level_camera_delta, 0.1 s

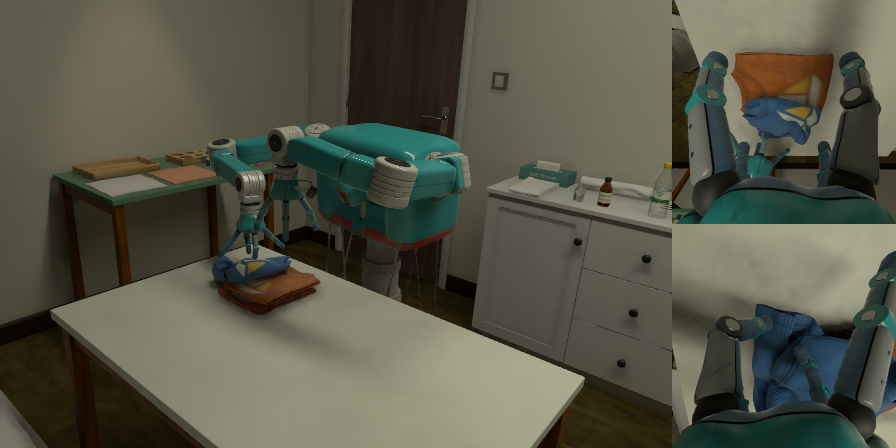R -229 610 1459, 0 100 0, 42 0 -91, 37, tips 0 -25 123, 96 0 109, 0 25 123, -92 0 113. L -110 451 1261, 0 100 0, 7 0 -100, 126, tips 0 72 124, 73 0 123, 0 -73 123, -73 0 123. Base. Camera 655, 1 33 94, 100 -3 0

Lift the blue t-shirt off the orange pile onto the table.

R493504501499498500492t500506497i501500500m500491496r496500496 L500500500i500500500m500500500r500500500
